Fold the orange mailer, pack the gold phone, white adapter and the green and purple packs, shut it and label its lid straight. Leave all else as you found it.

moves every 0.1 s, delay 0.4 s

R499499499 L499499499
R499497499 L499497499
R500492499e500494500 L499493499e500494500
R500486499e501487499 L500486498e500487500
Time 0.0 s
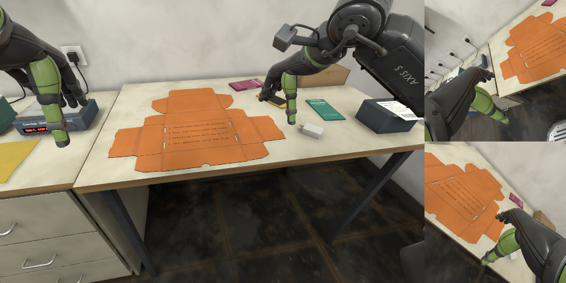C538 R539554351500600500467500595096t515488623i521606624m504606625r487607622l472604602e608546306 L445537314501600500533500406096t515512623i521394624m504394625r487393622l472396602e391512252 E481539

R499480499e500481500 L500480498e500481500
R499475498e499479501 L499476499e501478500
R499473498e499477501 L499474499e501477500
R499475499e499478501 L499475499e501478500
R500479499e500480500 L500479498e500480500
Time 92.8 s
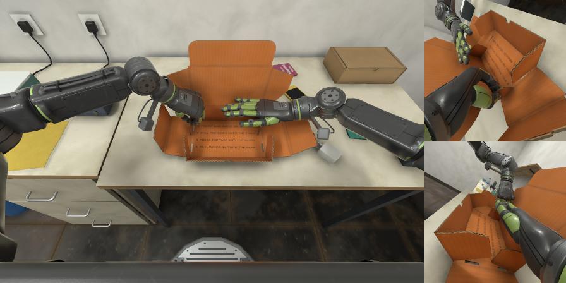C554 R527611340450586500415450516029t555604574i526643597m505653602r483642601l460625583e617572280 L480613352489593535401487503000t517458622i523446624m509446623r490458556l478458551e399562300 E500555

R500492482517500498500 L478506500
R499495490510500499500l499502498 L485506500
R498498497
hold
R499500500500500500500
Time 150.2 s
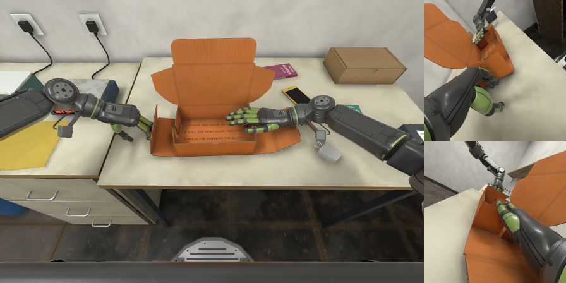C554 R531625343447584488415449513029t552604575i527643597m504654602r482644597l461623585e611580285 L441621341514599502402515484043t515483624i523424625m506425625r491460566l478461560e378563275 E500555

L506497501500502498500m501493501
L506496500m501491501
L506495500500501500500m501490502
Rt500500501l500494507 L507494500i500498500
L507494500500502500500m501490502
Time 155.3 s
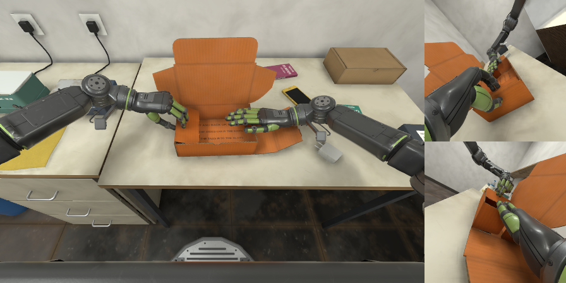C554 R531624343447584489415448512028t551605574i527643597m504654602r482644597l460623585e612580285 L473609344545589501411545497020t515470624i523436624m506435625r490460564l478461558e388572286 E500555

L506508500499500520500t499495499
Rl499495505 L506509500500500519500
R502514495l499495506 L505512500501500515500t500498500e513489513
R502512495 L503513500504500510500t501500500i500499500m500499500l500500501e507493507
R501509496l500495504 L502511499510500503500t501501499i500497500m500497500e496498497
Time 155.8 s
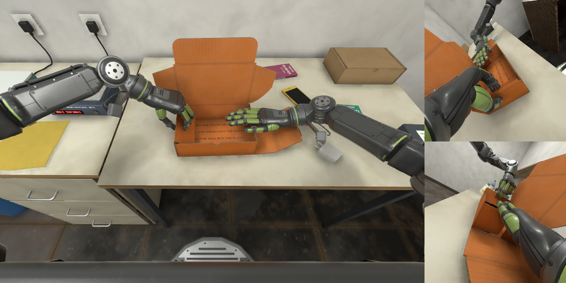C554 R531624343447584490415448512028t550605575i527643597m504654602r482644597l460623586e612580285 L474611344510599500401511496019t516470624i523437624m506436624r490459563l479461557e392562294 E500555

R500507496t500500501l500493506 L501507497515501497500t501498499i500499500m500499500
R500505496t500500499l500494505 L500505496518501495500t500499499i500498500m500498500
R500503496t501500499l500497503 L501506495519501496500t500499500i500498500m500497500
R500502497t501499499l500499501 L502508495519501498500i500497500
Rt501500500l500500501 L502508495518501499500t500500501i500497501m500503501r500501503l500500502
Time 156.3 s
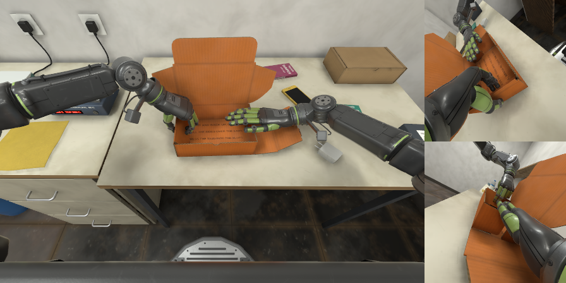C554 R531624343448584489415449513028t550605575i527643597m504654602r482644597l460620588e612579285 L475615344494599513400495496026t515475624i523434625m506434624r490459563l479461558e394557297 E500555

Rt499500501 L500506496512500499500t501487497i500504499m500505499r500501502l500500501
Rl500500501 L497502498t503472491i499512497m500511496r500500499l500500499
L495501499501500500500t505461484i498519494m499515493r500500497l501500497
Rt498500500l500499501 L496500499t505465486m499512495r500500497
L496499499t505465486i498513496m499510496r500500497l501499498
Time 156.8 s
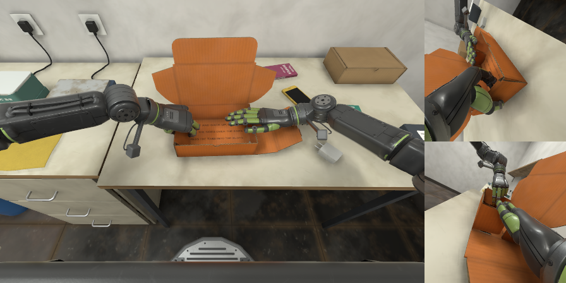C554 R531624342448584487415450514028t552605574i527643597m504654602r482644597l460621587e612579285 L476618343498590543400499496030t514477625i523430625m506434625r490460565l478461559e388560290 E500555

R500504497t498501500l500499501 Lt505468487i499510497m500507497r500500497l501499498
Lt504472490i499508498m500505498l500500498
L498499500t505471489i499509497m500506498r500500497l500500498
Rt500499500l500499501 Lt505467486i499512496m500509496r500500497l500500498
Rt501499500 Lt505463484i498515495m500512495l500499498
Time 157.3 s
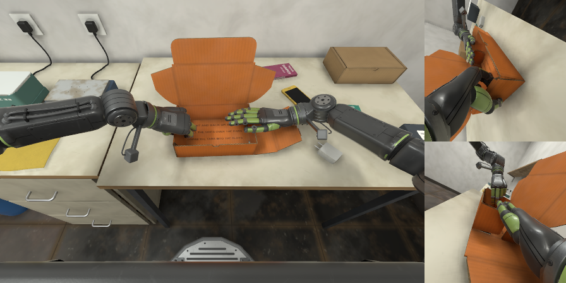C554 R531624342448584487415450513028t550605574i527643597m504654602r482644597l460622586e611579284 L474619343497590543400498497018t514472623i523438623m505440622r490457564l479460556e387560289 E500555

Lr500500497l500499498
Li498515495r500500498
Lt505464484l500499499
Rt500500501 Ll500499499
hold
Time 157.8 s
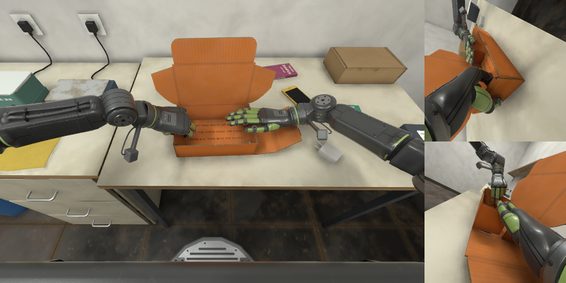C554 R531624342448584487415450514028t550605574i527643597m504654602r482644597l460622585e612579284 L474619343497590543400498497016t515470623i523438624m506440623r490455562l479460553e387560289 E500555

hold
Rt500499501
Rt499500501
L499500499
Rt501499500
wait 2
Rt498500501
Rt499500501l499499502 L499500499
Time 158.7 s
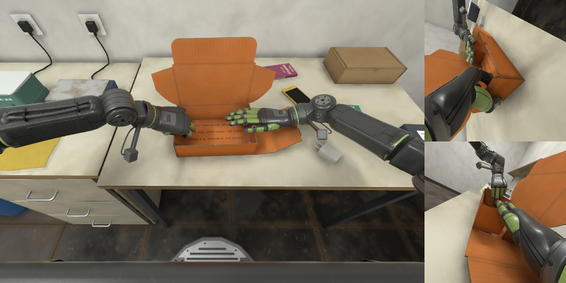C554 R531624342448584486415450514028t551605575i527643597m504654602r482644597l460622585e612579285 L474619343497590543400498496015t515469623i523439624m507440623r489453562l479458551e387560289 E500555

L499501499t505467486i498513495m499510496r500501499
Rt499500501l499499502 L499503499t505469487m499509497
Rl500497503 L499505499t505470488i498512496m499508497
Rt499501500l500496504 L499508499t505471488i498511496
Rl500495505 L499510499m499507497
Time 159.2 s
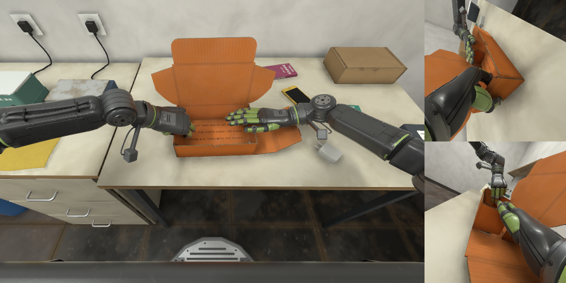C554 R531624342448584487415450514028t550605575i527643597m504654602r482644597l460624584e612579285 L474619343497590543400498496015t515469624i523439624m507440623r489453561l479458551e387560289 E500555

Rt505499499l500496505 L499512499t504472489
Rl499500500 L499514499t503473489i499510496m500508496
Rt506498499l500501499
Rt503499500l500500499 Lt503473490i499509497
Rl501497503
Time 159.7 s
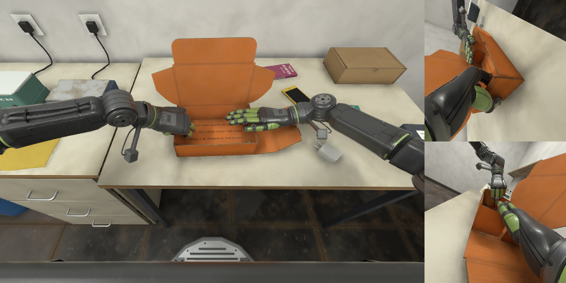C554 R531623343448585488415450513027t550606575i527643597m504654602r482644597l460621588e612579285 L474619344497590544400498497015t515470624i523439624m505441623r489453561l478458551e387561289 E500555

Rl501497503 Lm499506497
Rl500499500
Rl500500498 L498515499
Rl499500498 L498516499
Rl500500498 L498517499
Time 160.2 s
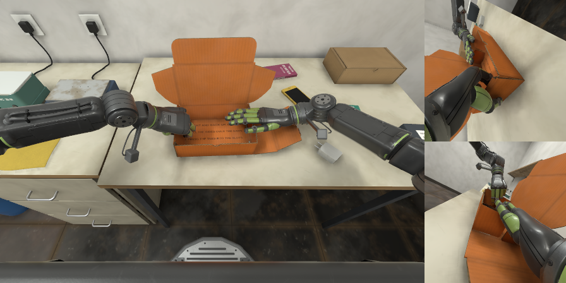C554 R531623343448585487415450513029t555604574i527643597m504654602r482644597l461622587e612579286 L474619344497590544400498497014t514470623i523440624m506442623r489453561l478458551e387561290 E500555

Rl500500498 L498518499
Rl499500497
Rl499501496
Rl499499498
hold
Rl500500499
hold
L499500501500500500500
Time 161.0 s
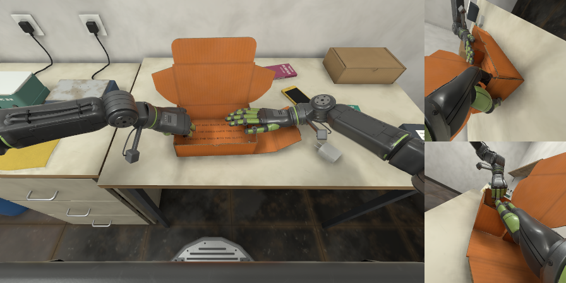C554 R531624342448585487414450514029t555604574i527643597m504654602r482644597l460623584e611579286 L474619344496589545400498496014t514470623i523441624m505443622r489453561l478458551e387561290 E500555

Rt501499501l501500501
Lt504474491m500506497
Rl501500502
Rt499500502l500499502
Rl500499503 L500499499500500500500
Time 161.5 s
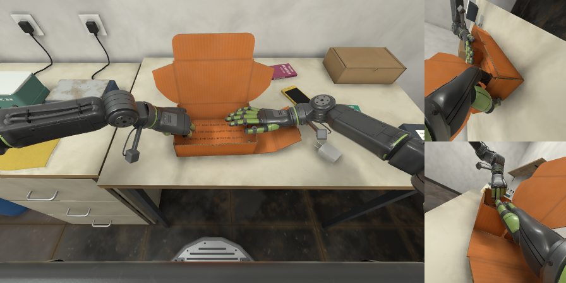C554 R531624342448584486415450514029t555604574i527643597m504654602r482644597l459623581e611579285 L474619344494590544400495496013t514469623i523440624m505442623r489453561l478458551e388561290 E500555

Rt498500501
Rt499500501 Lm500507497
Rt498501501
Rl500498503 Lt503479492i499508497m500506497
Lt501491498i500503499m500503499r500501500
